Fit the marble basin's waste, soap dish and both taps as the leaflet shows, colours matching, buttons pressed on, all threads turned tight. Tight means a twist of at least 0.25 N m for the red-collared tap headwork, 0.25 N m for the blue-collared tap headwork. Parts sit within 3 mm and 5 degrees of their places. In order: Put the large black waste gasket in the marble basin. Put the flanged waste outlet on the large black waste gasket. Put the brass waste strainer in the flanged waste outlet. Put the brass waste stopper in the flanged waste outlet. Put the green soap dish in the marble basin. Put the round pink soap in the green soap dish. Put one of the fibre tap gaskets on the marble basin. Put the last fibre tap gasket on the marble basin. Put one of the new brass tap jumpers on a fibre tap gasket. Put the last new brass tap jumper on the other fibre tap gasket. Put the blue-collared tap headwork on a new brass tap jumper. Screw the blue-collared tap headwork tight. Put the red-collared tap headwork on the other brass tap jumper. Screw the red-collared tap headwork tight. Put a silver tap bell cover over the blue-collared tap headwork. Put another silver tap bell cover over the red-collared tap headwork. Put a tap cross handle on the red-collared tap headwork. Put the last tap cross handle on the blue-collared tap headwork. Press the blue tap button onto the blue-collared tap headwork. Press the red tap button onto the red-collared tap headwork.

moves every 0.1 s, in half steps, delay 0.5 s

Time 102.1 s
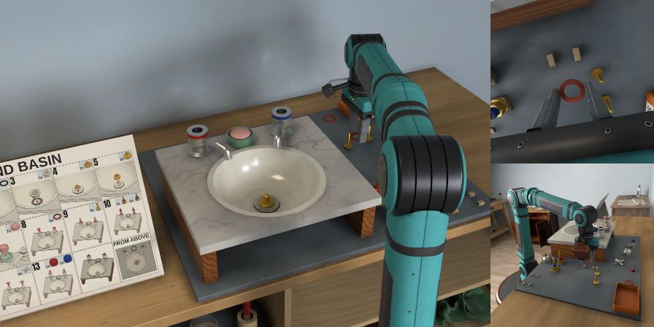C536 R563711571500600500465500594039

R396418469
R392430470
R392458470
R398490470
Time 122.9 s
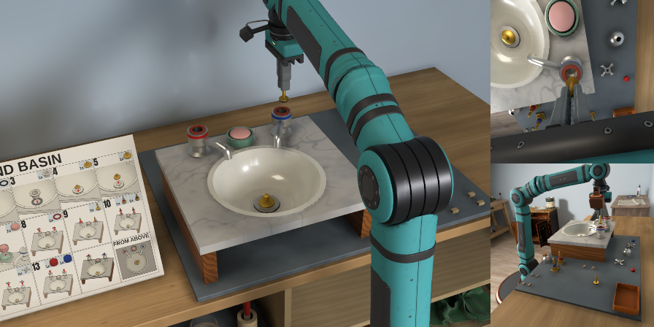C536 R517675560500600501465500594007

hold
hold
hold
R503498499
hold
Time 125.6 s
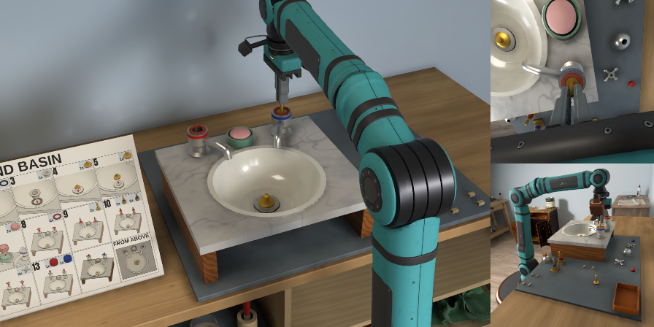C536 R517681559500600500465500593007

R501510498
R501510498
R501510498
R500508496
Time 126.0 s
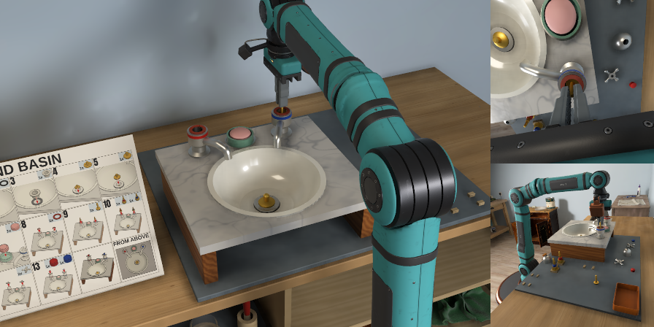C536 R517684559500600500465500594007

R500506496
R501504496
R501502498
hold
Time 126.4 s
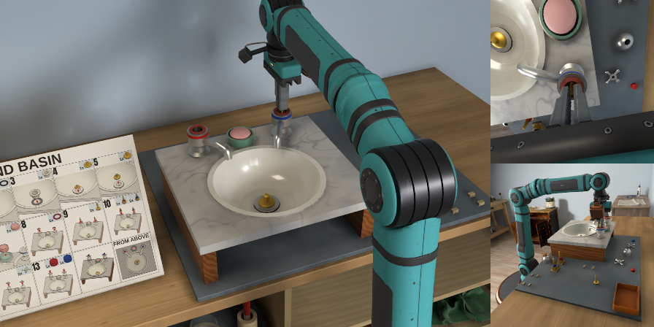C536 R517686560500600500465500594007

hold
R501500498500500500514
hold
hold
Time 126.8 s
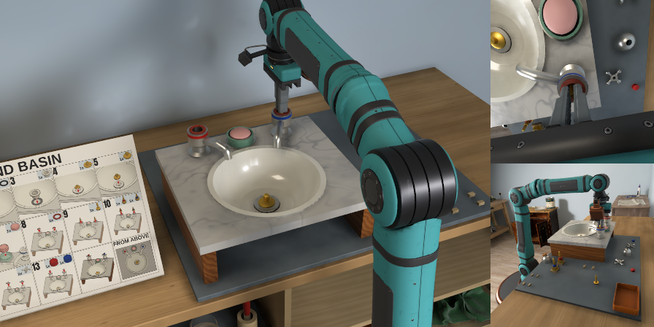C536 R517687559500600500465500594007

hold
R501484498
R503460499
R518442509500506500508
R544440525500516500500
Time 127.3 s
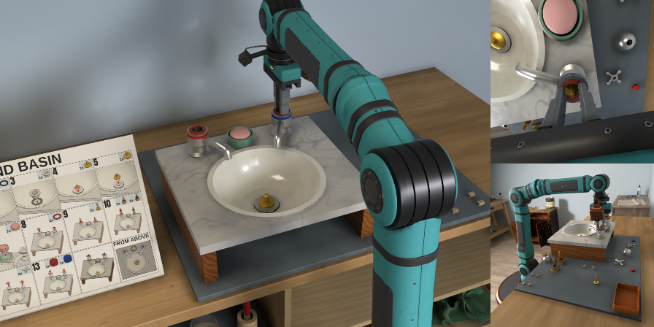C536 R517687559500600500465500594021

R576460543500526500500
R599490557500534500500
R611518562500540500500
R612538562500542500500
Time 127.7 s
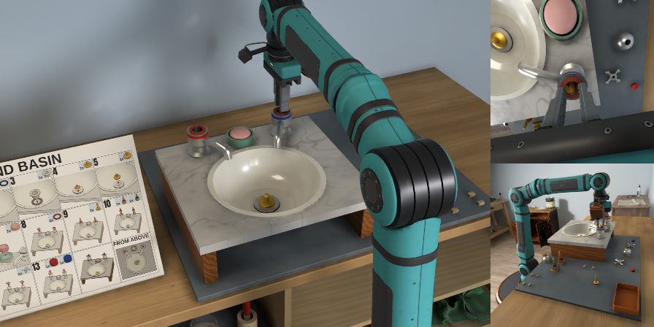C536 R518682560500600500465500594029

R611550561500542500500
R610558559500540498500
R609562556500540498500
R608566553500540498500
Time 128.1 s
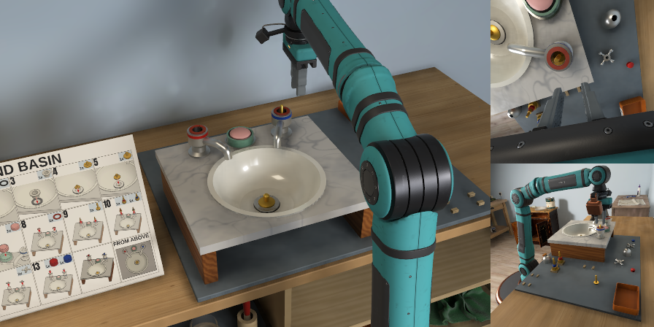C536 R530678567500600500479500598029

R606570553500540500500
R603574551502538500500
R596580547502536498500
R586586540501534498500
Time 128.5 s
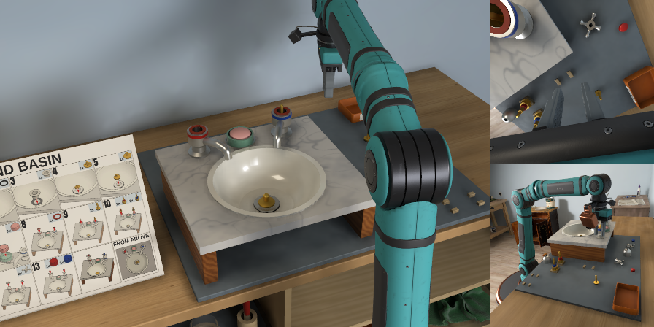C536 R549687578500600500504500600029

R566586530499526498500
R540580517500516500500
R518558506
R502532499
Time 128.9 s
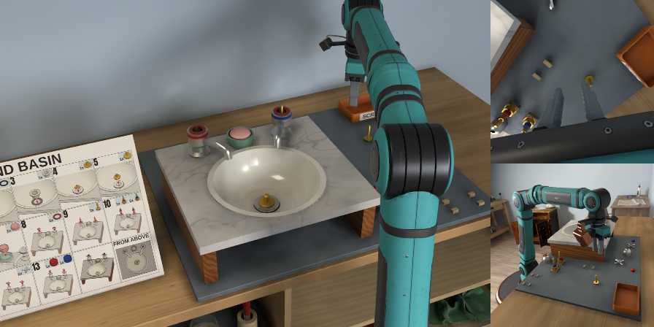C536 R569701588499600500529500596029

hold
hold
hold
hold
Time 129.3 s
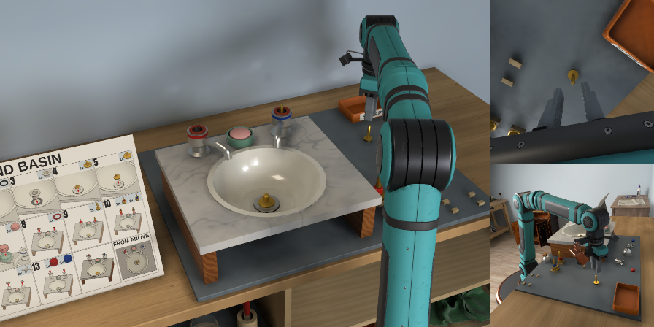C536 R578714592499600499541501591029

hold
hold
R497496497
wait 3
R499508498
R499520498501502497500
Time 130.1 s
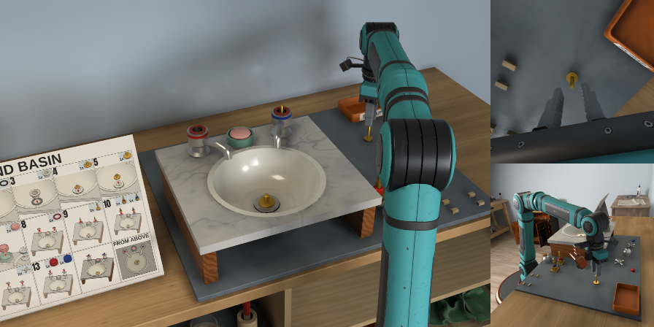C536 R578717592500600500541500591029

R499528498
R498530496
R499520498
R499514498
hold
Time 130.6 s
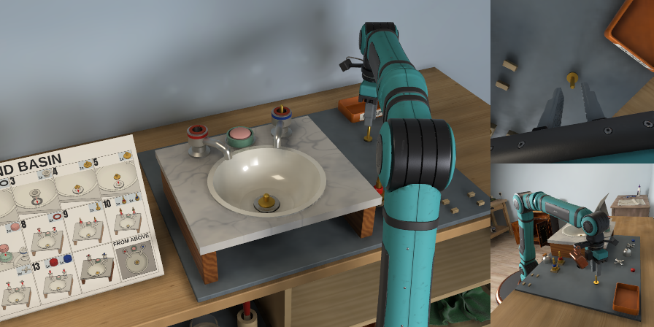C536 R578718592500600500541500591029

hold
hold
R498496496500500500472
hold
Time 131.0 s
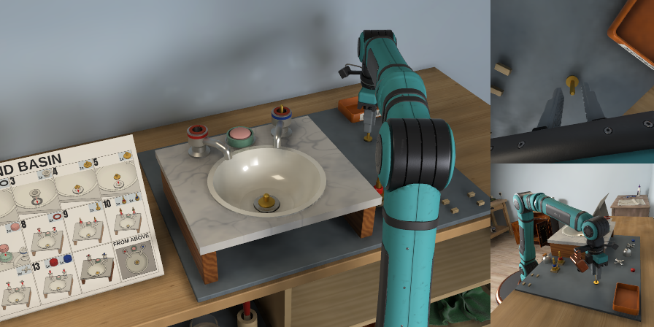C536 R578723592501600500542500591029

hold
hold
hold
hold
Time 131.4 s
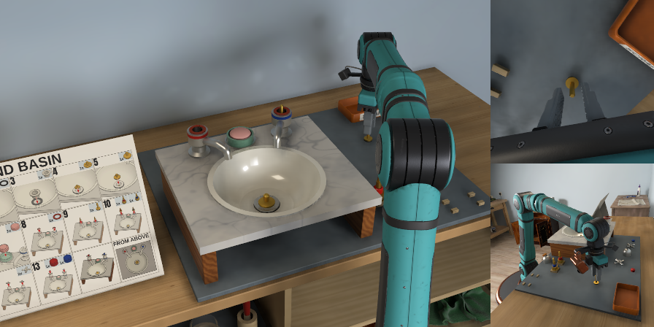C536 R578724592501600500542500591018

R497476497
R489452496
R468426488
R443412482
R420406475
R408406472
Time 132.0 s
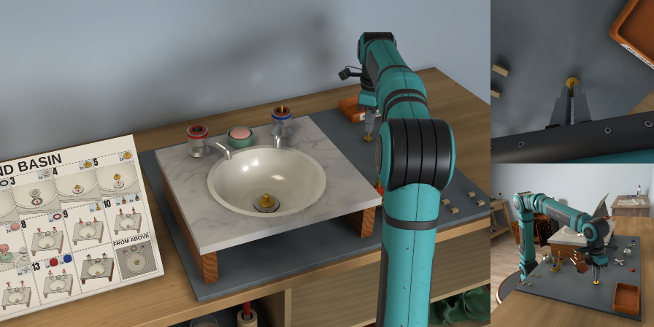C536 R578724592501600500542500591007

R402410468
R399414467
R396420464
R392422461
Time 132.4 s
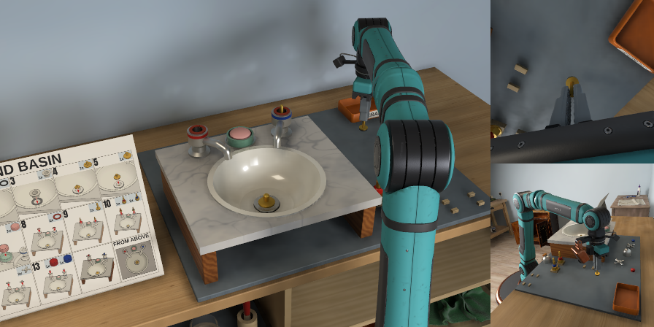C536 R572712591501600500542500591007

R390426458
R391430455
R391436453
R389440450
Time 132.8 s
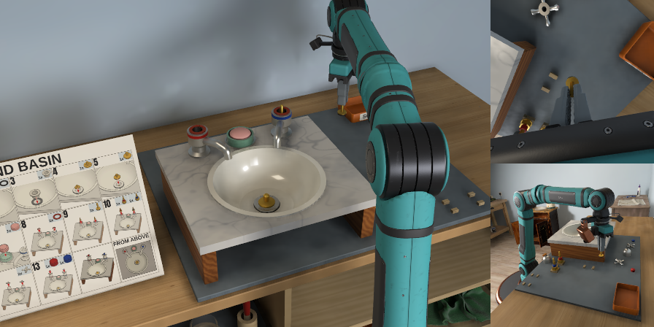C536 R553695585501600500542499591007

R389444445
R388446443
R389450441
R387454440
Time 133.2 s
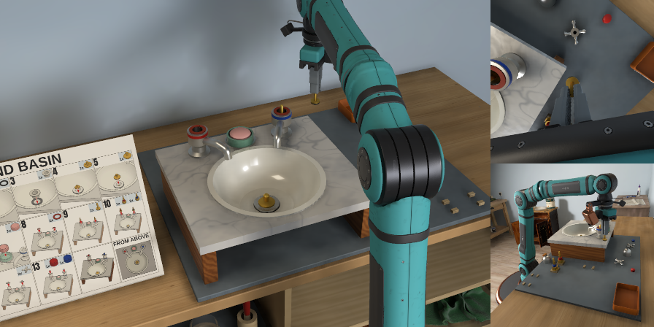C536 R535683578501600500542499591007

R388460437
R388464437
R387470435
R386476434
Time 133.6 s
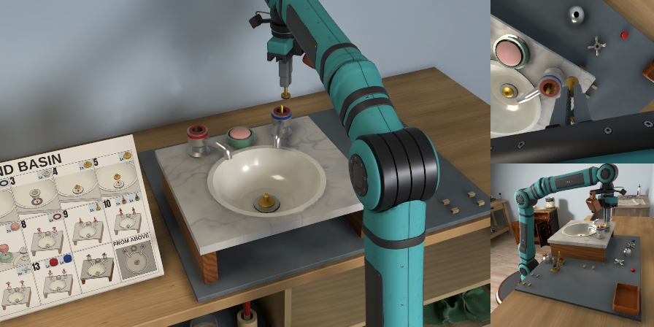C536 R518675570501600500542499591007

R387488431
R390498427499498503500
R397518429
R408536434
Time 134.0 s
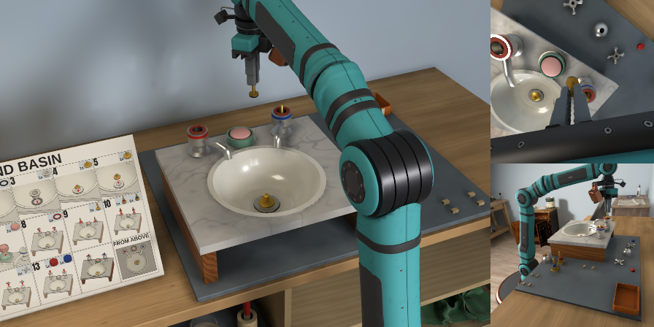C536 R498669560501600500542499591007

R437552454
R466556474
R491540491
R501520497
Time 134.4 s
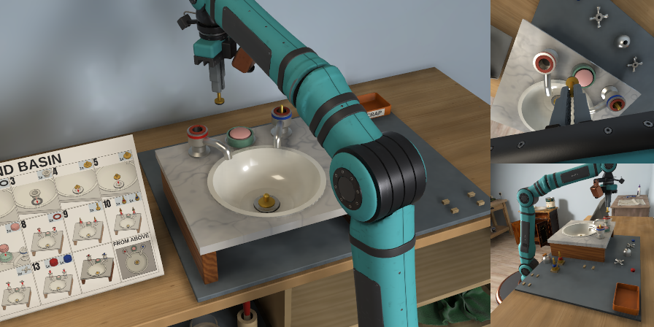C536 R476668547501600500541499591007

hold
hold
hold
hold
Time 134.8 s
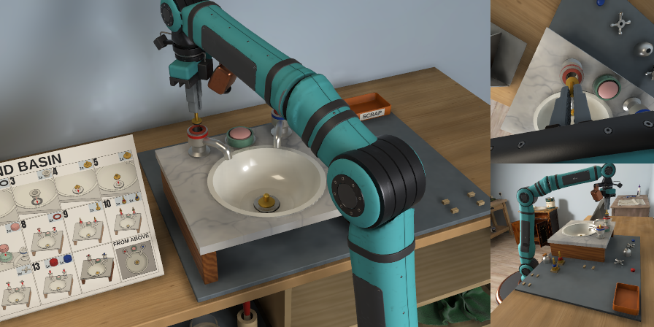C536 R468677541501600500541500591007

hold
R504498498
R506498499
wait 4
R502498499
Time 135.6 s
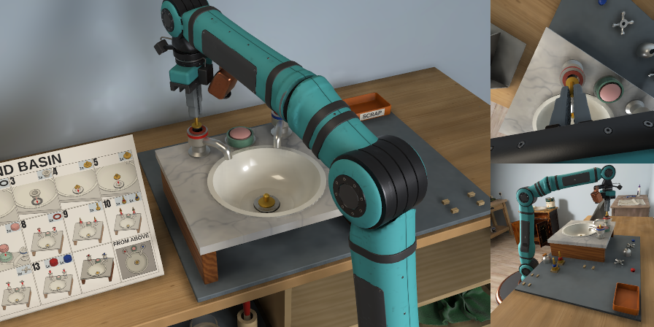C536 R468678541500600500541500591007

R501502497
R501504497
R501506497
R502504499
R504504498
R504504498
R504504498
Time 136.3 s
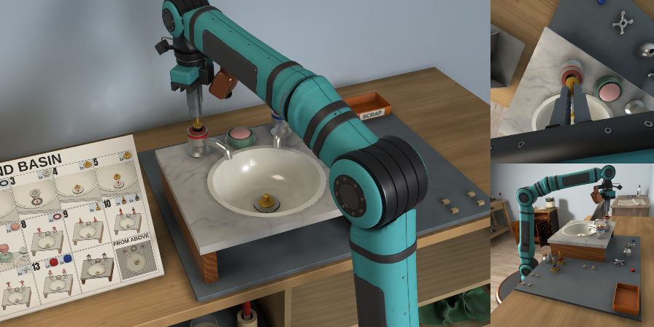C536 R468678541500600500541500591007

hold
R502502499
R502502499
hold
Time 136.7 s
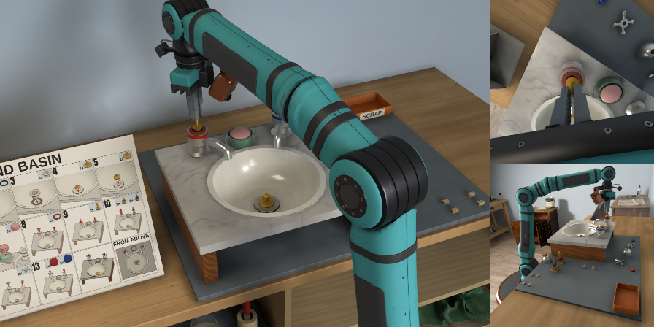C536 R468679541500600500541500591007

R503504497
R503506497
R503510497
R502510499
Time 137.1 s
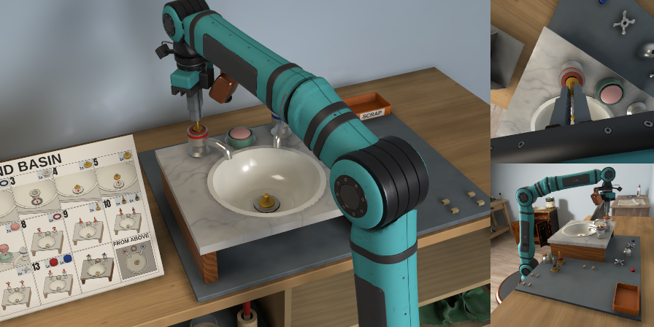C536 R468680541500600500541500591007

R502510499
R502508499
R504508498
R504510498
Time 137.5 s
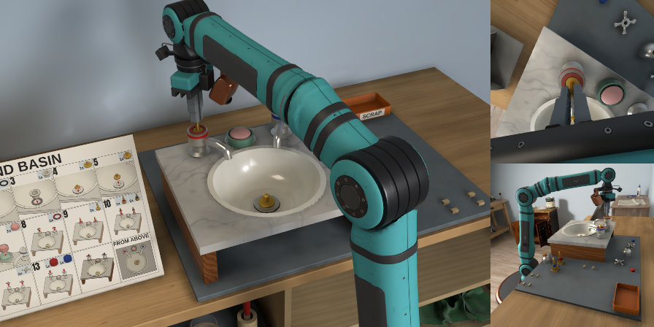C536 R468681541500600500541500591007

R504510498
R502510499
R502508499
R502506499
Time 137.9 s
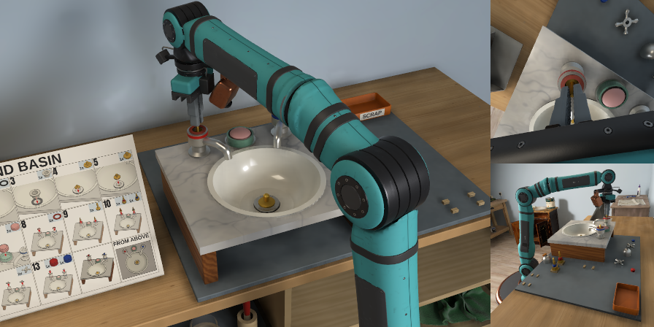C536 R468684541500600500541500591007

hold
hold
hold
R503498497500500500514
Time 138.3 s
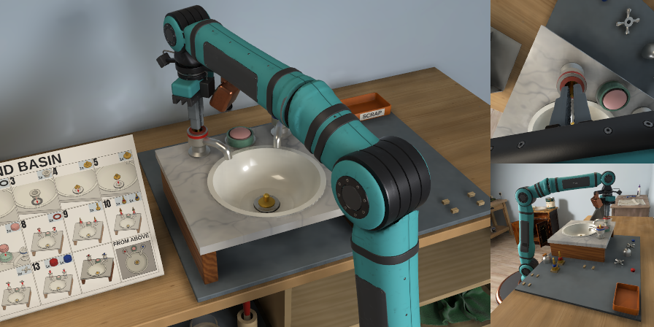C536 R468686541500600500541500591007

hold
hold
hold
R502488499
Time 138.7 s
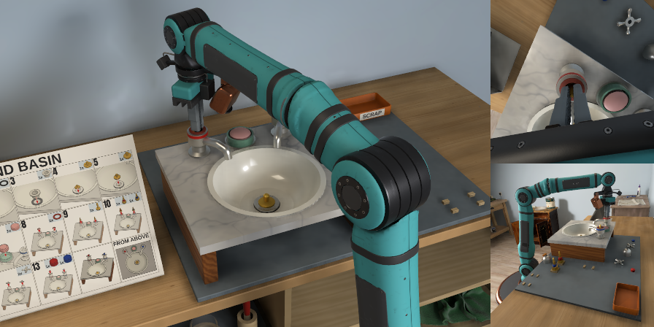C536 R468687541500600500541500591007

R504466498
R514444498501496502500
R544434496501488502500
R578442494500476500527
R610462493500466500500
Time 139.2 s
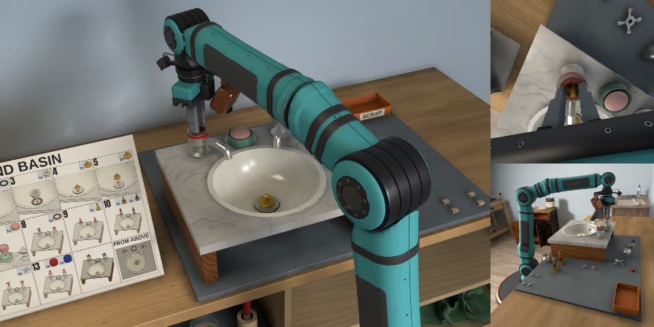C536 R468687541501600500541500591021

R629482492500458500500
R637496490500456500500
R640504490502454500500
R640510489502456498500
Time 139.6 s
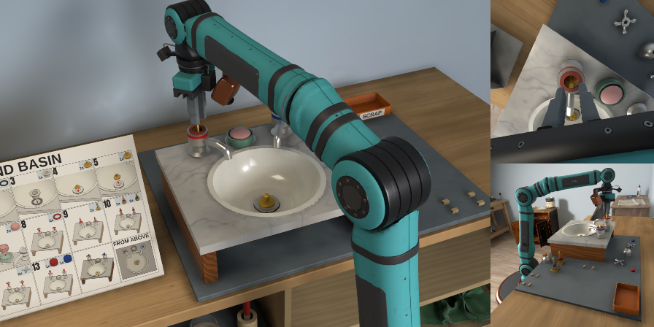C536 R470680541500600500539500592021

R640516491502456498500
R640518488500456498500
R638522489500456500500
R638524488500456498500
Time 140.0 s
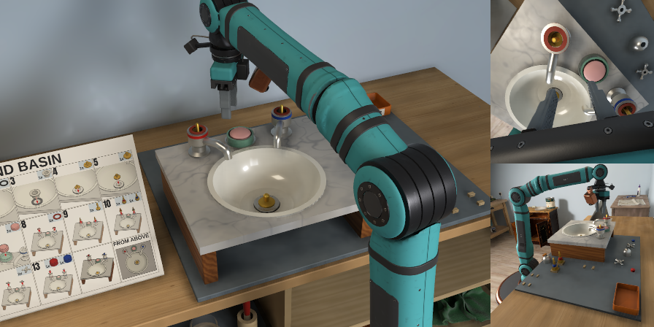C536 R490676540500600500517500598048

R635528489500456498500
R636530490500456498500
R637532488501458498500
R636534490501458498500
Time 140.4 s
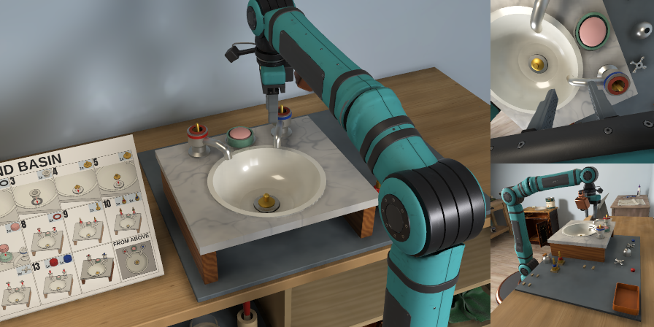C536 R513678538500600500491500600048

R636534490501460498500
R633536490501460498500
R633540491501462498500
R632542491501464498500
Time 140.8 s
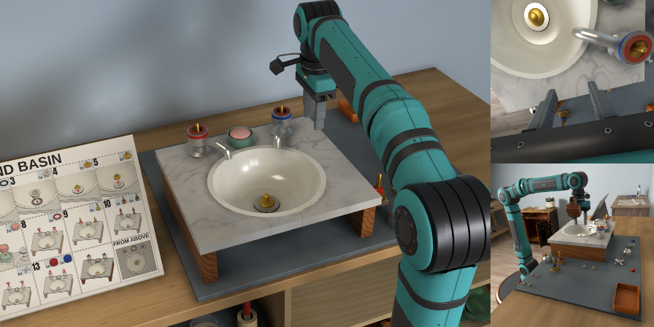C536 R539683536499600500462500593048

R629548490501466498500
R618558491501468498500
R599568492500474497500
R562572496500484497500
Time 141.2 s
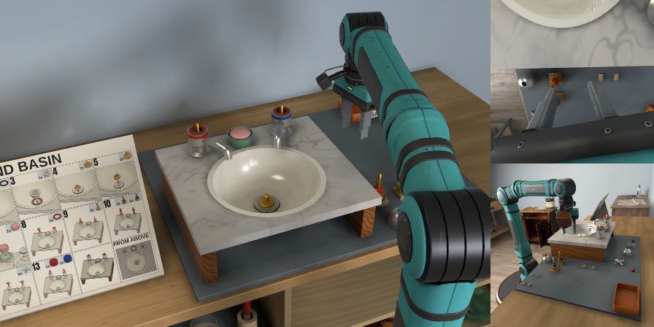C536 R562690535499600500441500581048

R530562498
R509538498
hold
hold
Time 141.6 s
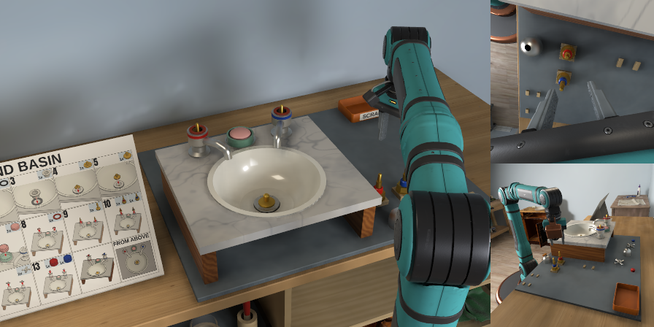C536 R581697534499600500428499569048

R499498498500500500500
hold
R499504498
R497520497500498500500
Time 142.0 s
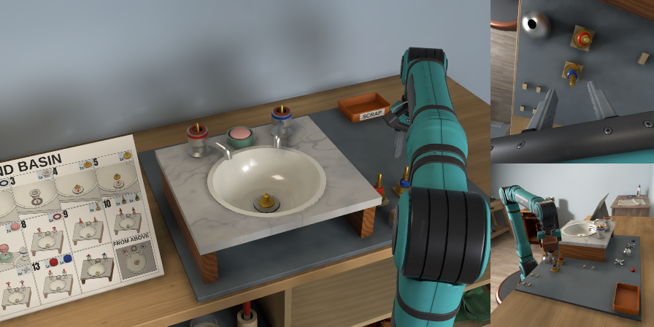C536 R589708533500600500423500564048

R496538498
R496550498
R496554498
R499556498
R500554497
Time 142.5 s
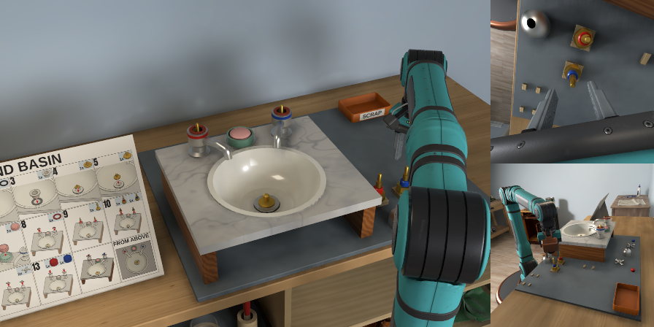C536 R589709533500600500423500564048

R500554497
R500546497
R499530498
R499514498
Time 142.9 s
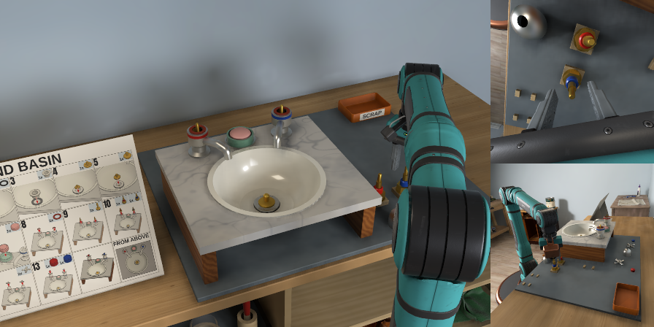C536 R589718533500600500422500563048

hold
hold
R499498498500500500467
hold
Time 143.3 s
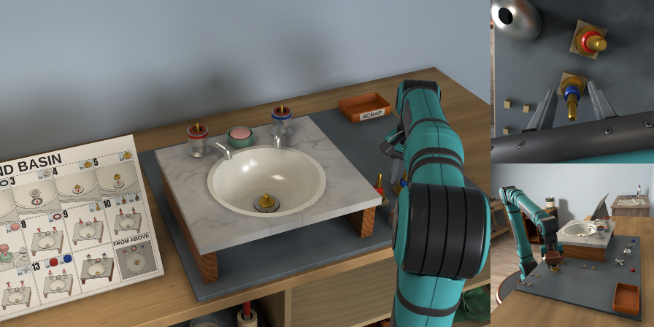C536 R589727533500600500422500563048

hold
hold
hold
hold
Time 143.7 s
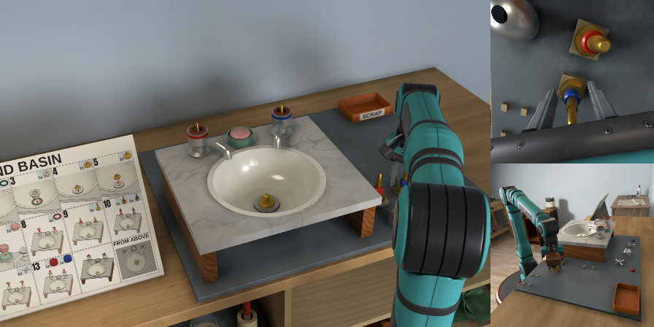C536 R589728533500600500422500563044

hold
hold
R497498497
hold
hold
R497498497
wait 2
R497478497500498500500
R496456498500494500500
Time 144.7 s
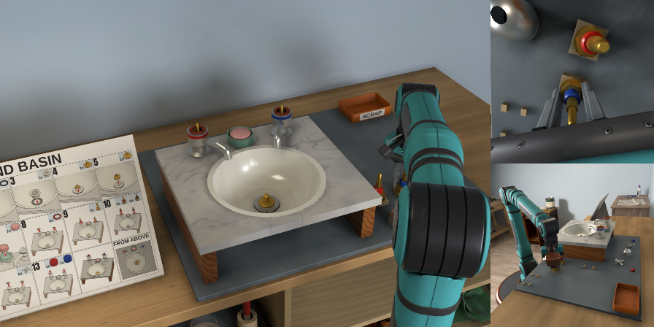C536 R589728533500600500422500563030

R491424502500484500500
R483402511500472500500
R469386526500460500500
R454382539500454500500
R436386545500452500500
R423392548500452500500
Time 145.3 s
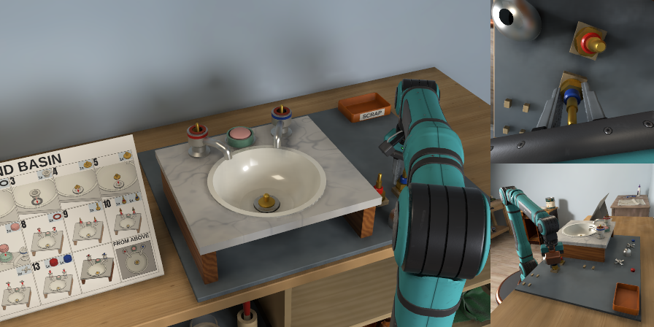C536 R588724533500600500421500562030

R415396545501454502500
R407400542501454502500
R402404538501454502500
R397408536500452502500
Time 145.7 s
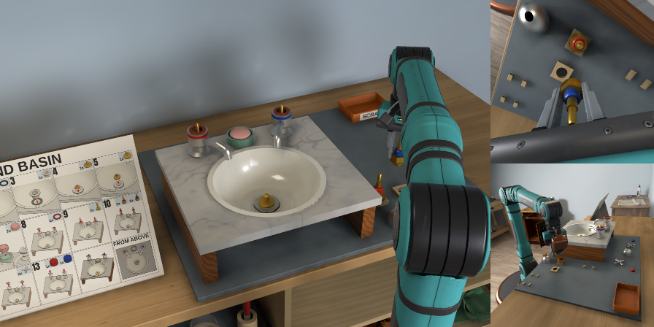C536 R583706538500600500409500542030

R396414537500452500500
R392418535500452500500
R387428533500454500500
R380440530500454502500
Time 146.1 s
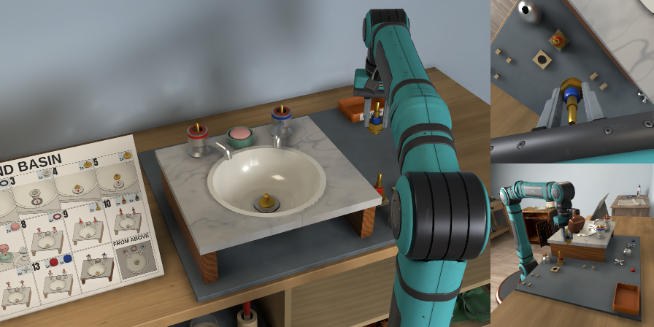C536 R568688546500600500401500515030

R374462527500454502500
R369484522500452502500
R377514518499452502500
R392536513499456502500
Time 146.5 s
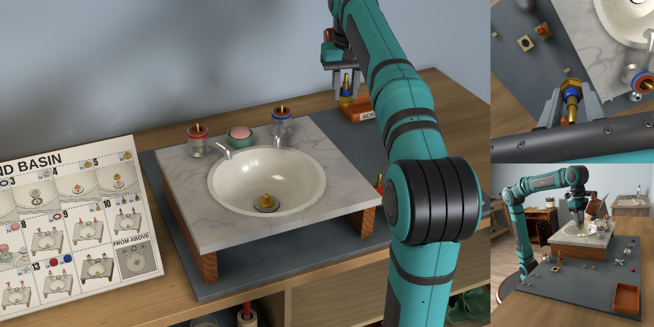C536 R548672553501600500401501483030

R427556509499466502500
R461560503502478501500
R488546500502488501500
hold
